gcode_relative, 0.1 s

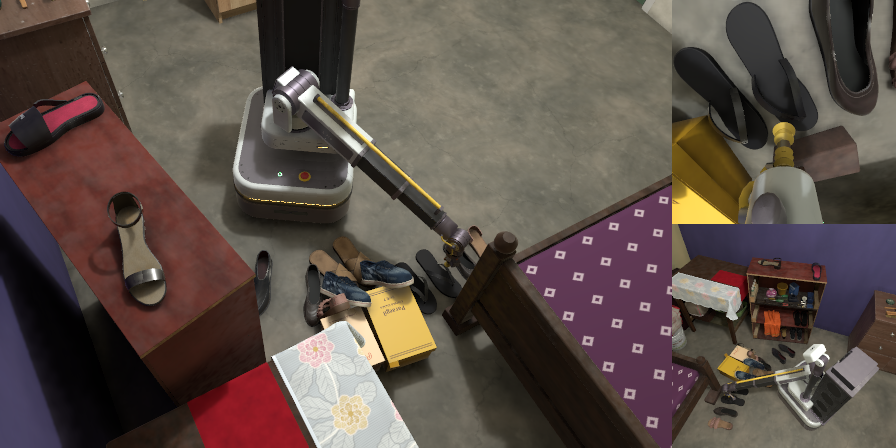R 476 634 127, 0 0 -100, -39 92 0, 40. Camera 1530 157 2079, -52 1 -85, -7 100 6

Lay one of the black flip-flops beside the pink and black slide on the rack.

G91 G1 X0.0 Y0.0 Z-8.5
